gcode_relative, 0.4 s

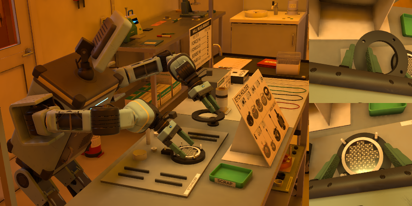R 569 16 46, 76 7 -65, 10 -100 0, 107. L 611 241 139, 69 -17 -70, -23 -97 1, 27. Base. Camera 1175 -1488 832, -42 84 -34, 90 43 -5

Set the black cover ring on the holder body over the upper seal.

T1 G91 G1 X0.0 Y-0.3 Z6.8 A0.0 B0.0 C0.0 S109.8
T2 G91 G1 X0.0 Y0.0 Z0.0 A0.0 B0.0 C0.0 S21.6
